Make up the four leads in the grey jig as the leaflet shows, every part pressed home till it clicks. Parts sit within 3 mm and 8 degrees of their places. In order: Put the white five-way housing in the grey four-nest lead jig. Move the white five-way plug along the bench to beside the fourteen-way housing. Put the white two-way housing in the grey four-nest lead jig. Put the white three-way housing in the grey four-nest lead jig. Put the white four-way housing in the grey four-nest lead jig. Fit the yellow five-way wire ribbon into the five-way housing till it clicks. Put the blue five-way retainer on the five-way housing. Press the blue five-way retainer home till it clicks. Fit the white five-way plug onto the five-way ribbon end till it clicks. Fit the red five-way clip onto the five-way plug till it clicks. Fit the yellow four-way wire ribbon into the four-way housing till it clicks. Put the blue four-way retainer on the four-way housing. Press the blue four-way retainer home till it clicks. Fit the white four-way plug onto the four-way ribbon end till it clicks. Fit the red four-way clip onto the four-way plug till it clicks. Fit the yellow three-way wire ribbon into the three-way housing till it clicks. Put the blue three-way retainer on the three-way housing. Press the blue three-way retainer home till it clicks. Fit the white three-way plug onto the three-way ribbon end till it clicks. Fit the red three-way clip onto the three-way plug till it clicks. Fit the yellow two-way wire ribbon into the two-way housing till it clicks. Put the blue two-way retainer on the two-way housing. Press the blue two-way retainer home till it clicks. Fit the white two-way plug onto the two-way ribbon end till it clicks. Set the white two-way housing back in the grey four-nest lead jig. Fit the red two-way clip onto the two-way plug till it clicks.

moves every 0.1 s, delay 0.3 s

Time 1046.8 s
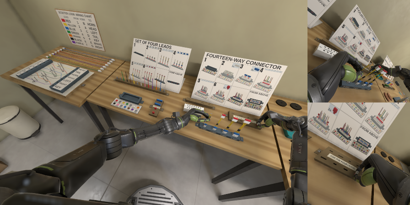C549 R645648341490599511539494592002t516534624i516557626m507544569r490541561l478540555e602609249 L569634343596505473473503404000t515461624i524448625m506448625r490457556l478458551e457607296 E506549

R498498500498500495500l500500501e494503505
Rm499500501
hold
Ri500498500r500500501
hold
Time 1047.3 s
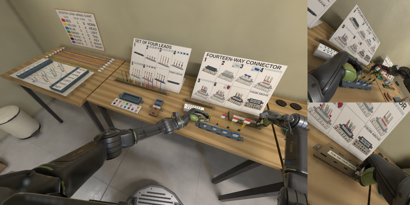C549 R645647341502600506539494592002t516533625i516557625m507544570r490541562l478540557e600611250 L569634343596505473473503404000t516460624i524448625m506448625r490457556l478458551e457607296 E506549

hold
hold
hold
R499499499
Rt499502499
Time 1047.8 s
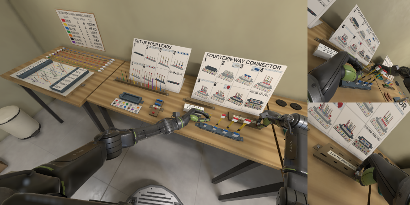C549 R645647341502600506539494592002t516533625i516557626m506544571r490541563l478540557e600611250 L569634343596505473473503404000t516460624i524448625m506448625r490457556l478458551e457607296 E506549

R499500499
hold
hold
hold
hold
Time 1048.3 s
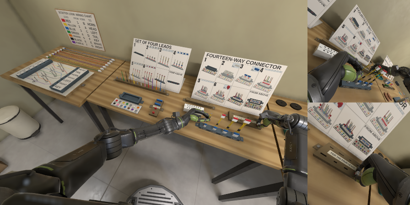C549 R645648341503600506539494592002t515533624i516557626m506544571r490541563l478540557e600611250 L569634343596505473473503404000t516460624i524448625m506448625r490457556l478458551e457607296 E506549

hold
hold
Lt500492497i499503499
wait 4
Rm500500501
R498500499
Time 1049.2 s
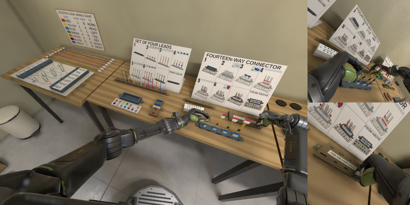C549 R645648341502600506539494592002t515534624i516557626m506544571r490541563l478540557e600611250 L569634343596505473473503404000t516460624i523447625m506448625r490457556l478458551e457607296 E506549

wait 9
Rt501504499i501496498m500500499
Ri501495498m500500498r500500499l501500499
Rt501505499r500500498
Rm500500498l500500498
Rt501504499l500500499
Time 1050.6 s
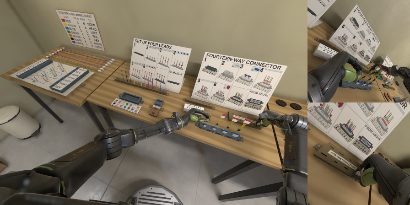C549 R645648341502600506539494592001t515534624i516557625m506544571r490541563l478540557e599612250 L569634343596505473473503404000t516460624i523447625m506448625r490457556l478458551e457607296 E506549

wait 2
Rt501508498i501492498m500500498r500500499l501500499
Rt502510497i502490497m500500497r500501497l501501498
hold
Rm500500497r500501497l500501498
Rm500500497l500500498
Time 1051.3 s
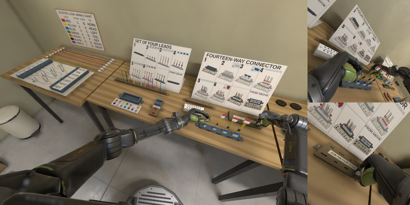C549 R645648341502600506539494592001t515534624i516556625m506544569r490541561l479540555e599612250 L569634343596505473473503404000t516460624i523447625m506448625r490457556l478458551e457607296 E506549

Rr500501498l500501498
hold
Rm500501499r500501499
hold
hold
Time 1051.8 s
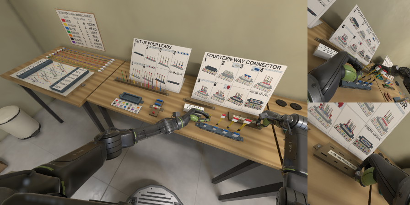C549 R645648341502600506539494592000t515535624i517556626m506544564r490543557l478542551e599612250 L569634343596505473473503404000t516460624i523447625m506448625r490457556l478458551e457607296 E506549

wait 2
R499488499
R499477499t502508498i501492497e501497505
R500471500i500492497e501497507
R498471500500499500500e502496508
R494470499500494499500t501508498i500493498 Lt499493498
R489472499500489499500
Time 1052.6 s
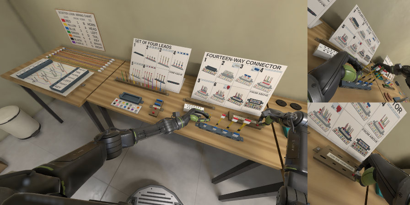C549 R645642341502600506539494592001t516534624i517556625m506545563r490543556l478542551e600611250 L569634343596505473473503404000t516460624i523447625m506448625r490457556l478458551e457607296 E506549

R479477500500484500500
R470481501500481501500t500507498m500500501
R466483501500481501500
R466484501500481500500r500500501l500499501
R466484502501481500500
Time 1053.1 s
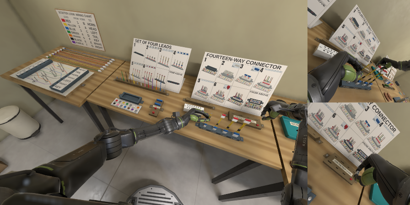C549 R638629341502600507521493598001t516535624i516557626m506545563r490543556l478542551e602609252 L569634343596505473473503404000t515460624i523447625m506448625r490457556l478458551e457607296 E506549

R467484502501481501500
R467483501500481501500
R467483501500481501500
R467482501500481501500
R467482501500481500500 Lt501493497
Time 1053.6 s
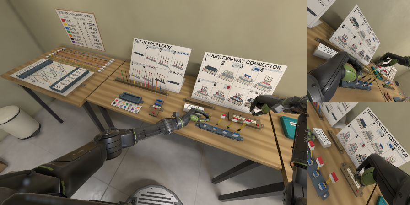C549 R619620343499600507481493598001t515535624i516557626m506545564r490543557l478541552e603607254 L569634343596505473473503404000t515460624i523447625m506448625r490457556l478458551e457607296 E506549

R467482501500481500500
R467484500500481501500
R466489499500481501500
R464495498500481501500
R463499497500481501500e489502512
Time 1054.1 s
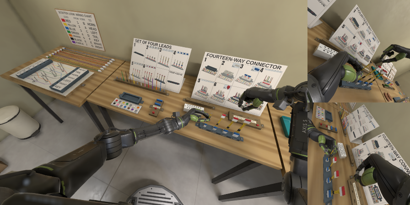C549 R601611344496600507447492585001t515535624i516557626m506545564r490543557l478541552e604604260 L569634343596505473473503404000t515460624i523447625m506448625r490457556l478458551e457607296 E506549

R463501496500481500500
R462501497501481500500
R464501497501481500500e495498510
R468502497500483501500e500496507
R475503497500487501500e499497506
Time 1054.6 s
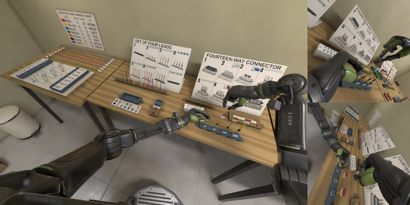C549 R583610343494600505423492563001t515535624i516557626m506545564r490543557l478541552e600604265 L569634343596505473473503404000t515460624i523447625m506448625r490457556l478458551e457607296 E506549

R485508498500493500500
R494512498
R499509498
R500502499
hold
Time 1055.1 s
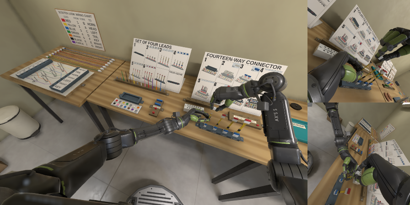C549 R571613342493600504410492543001t515535624i516557626m506545564r490543557l478541552e598603268 L569634343596505473473503404000t515460624i523447625m506448625r490457556l478458551e457607296 E506549

hold
hold
Rt500506498m500499500
hold
hold
R499501499499499501500t501513496i503486494m500500501r500499500
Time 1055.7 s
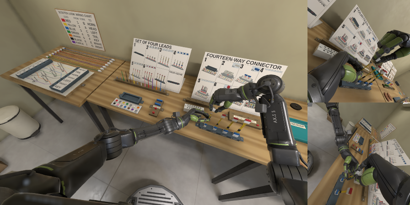C549 R571615342493600504410492544001t515535624i516557626m506545564r490543557l478541552e598604267 L569634343596505473473503404000t515460624i523447625m506448625r490457556l478458551e457607296 E506549

R499503500499497501500t502521493i504479491
R499504501499497501500t502524491i504477489m500501500
R499504501498497501500t504524491m500500499r499501499l500501499
R499504500498497502500m500500498
R500503500
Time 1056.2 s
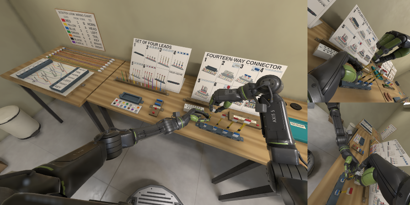C549 R571616342491600503409491541000t514535624i516555625m506544565r490542557l478541552e598604268 L569634343596505473473503404000t515460624i523447625m506448625r490457556l478458551e457607296 E506549

R499501499499499501500
R499499499500499500500
R499499499
hold
Rt507523490r500500499
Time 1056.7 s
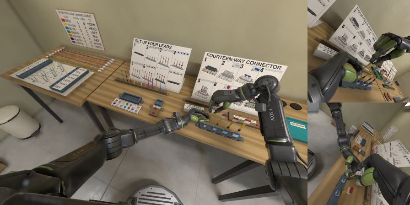C549 R571618342489599500408490538000t513535624i518555625m506545563r490543557l478542551e597604269 L569634343596505473473503404000t515460624i523447625m506448625r490457556l478458551e457607296 E506549

hold
hold
hold
hold
hold
